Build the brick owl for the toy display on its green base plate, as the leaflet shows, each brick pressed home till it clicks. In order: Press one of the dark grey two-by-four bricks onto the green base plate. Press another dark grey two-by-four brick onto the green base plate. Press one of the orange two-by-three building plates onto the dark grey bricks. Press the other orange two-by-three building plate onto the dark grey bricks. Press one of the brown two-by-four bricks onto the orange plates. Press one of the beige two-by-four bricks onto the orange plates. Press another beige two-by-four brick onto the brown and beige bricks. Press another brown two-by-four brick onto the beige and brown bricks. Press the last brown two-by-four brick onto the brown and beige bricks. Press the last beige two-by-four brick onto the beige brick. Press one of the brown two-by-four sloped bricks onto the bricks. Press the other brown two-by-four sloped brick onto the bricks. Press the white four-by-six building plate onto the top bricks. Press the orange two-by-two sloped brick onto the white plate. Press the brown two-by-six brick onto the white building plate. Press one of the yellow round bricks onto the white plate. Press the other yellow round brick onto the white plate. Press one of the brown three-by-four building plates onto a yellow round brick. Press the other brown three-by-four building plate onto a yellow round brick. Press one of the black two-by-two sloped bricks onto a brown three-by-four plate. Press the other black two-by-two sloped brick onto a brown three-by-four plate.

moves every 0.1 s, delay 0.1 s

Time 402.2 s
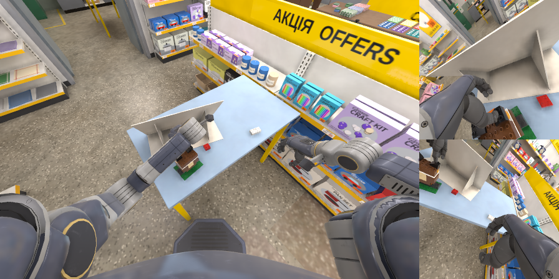C556 R576635319500600501465499594047t515516624i523577625m507578626r490541566l479539560e628559233 L471652346501600500568499427040t514480624i523425625m507425626r490459566l479461559e433625277 E500556

Lt501503501
L500508498
Lt502504501
hold
L500507498
L500505498
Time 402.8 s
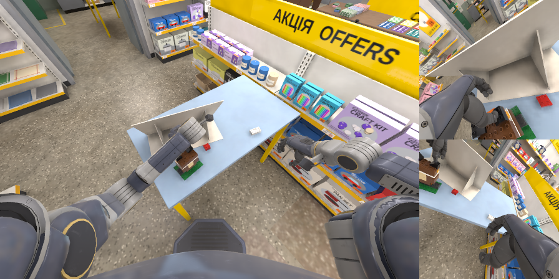C556 R576635319500600501465499594047t515516624i523577625m507578626r490541566l479539560e628559234 L471652346501600500568499427040t514480624i523425625m507425626r490459566l479461559e433625277 E500556

L499502499t503505501
L499499499
L500496499501500501500t503507501i501497501m500497500
L500496499t502506500
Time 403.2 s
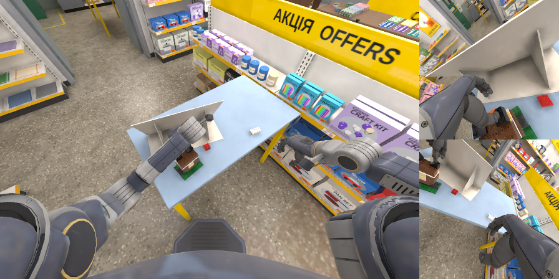C556 R576635318500600501465499594047t515516624i523577625m507578626r490541566l479539560e628558233 L471651346501600499568499427045t516484625i523424625m507424626r490459566l479461559e433625277 E500556

L499497499t500505500
L499498499i500499500e497497503
L499497499t499501500
L499488499t499497500
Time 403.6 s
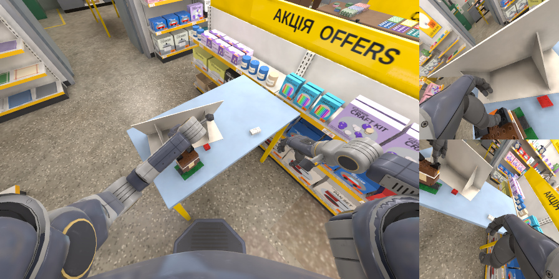C556 R576635318500600501465499594047t515516624i523577625m507578626r490541566l479539560e628558233 L471651346500600500568500427052t516489625i524422626m507422626r490459566l479461559e432625278 E500556

L497479498500501500500
L486478492500507500500t499496500
L472481484500514500500
L461490476500520499500e489520446
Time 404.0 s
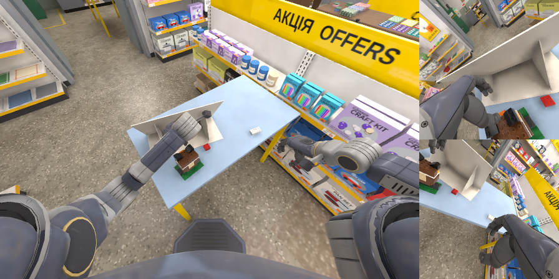C556 R576635318499600501465499594047t515516624i523577625m507578626r490541566l479539560e628558232 L464642342500600500560500420048t515485625i524422626m507422626r490459566l479461559e428625273 E500556

L456499473500523499500e513528425
L454502473500524500500e536524423
L454502474501524501500e548513438
L457501475501523502500e548505460
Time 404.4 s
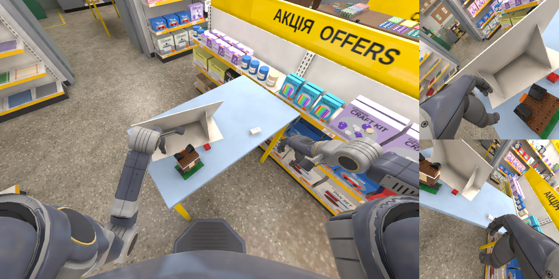C556 R576635319500600501465499594047t515516624i523577625m507578626r490541566l479539560e628558233 L446642331502600500528499404048t515485625i524422626m507422626r490459566l479461559e441635243 E500556

L461502477500521502500
L468503482500517501500
L476502487500512501500
L487501492500506501500
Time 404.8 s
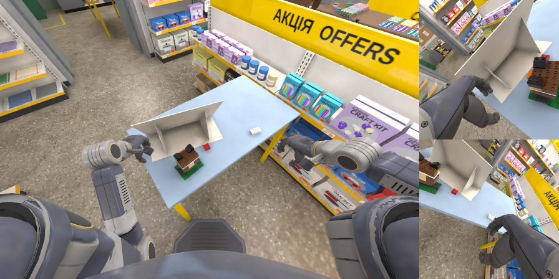C556 R576635319500600501465499594047t515516624i523577625m507578626r490541566l479539560e628559233 L432643323501600500502500400048t515484625i524422626m507422626r490459566l479461559e451635238 E500556

L495500496500502500500
hold
hold
hold
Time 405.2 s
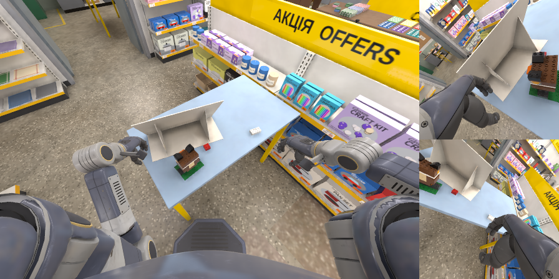C556 R576635319500600501465499594047t515516624i523577625m507578626r490541566l479539560e628559233 L431643323501600500501500400048t515484625i524422626m507422626r490459566l479461559e451635238 E500556

hold
hold
L499501499
hold
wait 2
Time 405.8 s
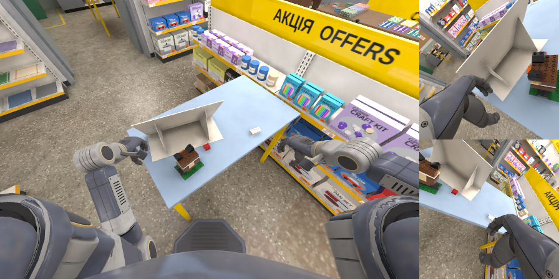C556 R576635319500600501465499594047t515516624i523577625m507578626r490541566l479539560e628559233 L431643323501600500501500400048t515484625i524422626m507422626r490459566l479461559e452635238 E500556

hold
hold
hold
hold
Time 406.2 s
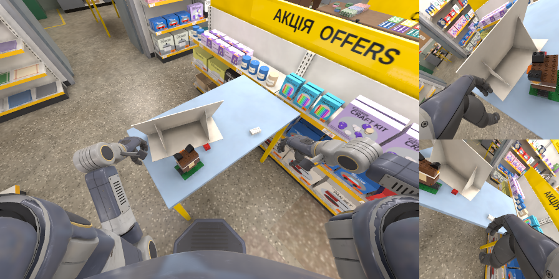C556 R576635319500600501465499594047t515516624i523577625m507578626r490541566l479539560e628559233 L431643323501600500501500400048t515484625i524422626m507422626r490459566l479461559e452635238 E500556

hold
hold
hold
hold
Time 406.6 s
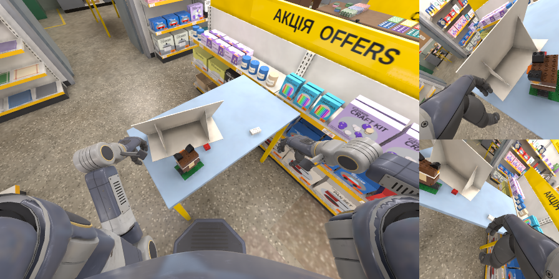C556 R576635319500600501465499594047t515516624i523577625m507578626r490541566l479539560e628559233 L431643323501600500501500400048t515484625i524422626m507422626r490459566l479461559e452635238 E500556

done
